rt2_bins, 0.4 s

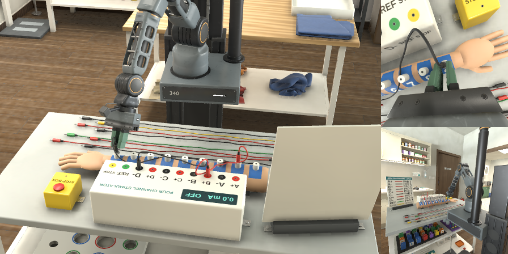R 581 -172 114, 53 -13 -84, -24 -97 0, 11. Base. Camera 1871 183 1035, -83 -8 -54, -10 99 0

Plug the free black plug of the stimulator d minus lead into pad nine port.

0 129 128 140 127 125 127 255 128 128 128
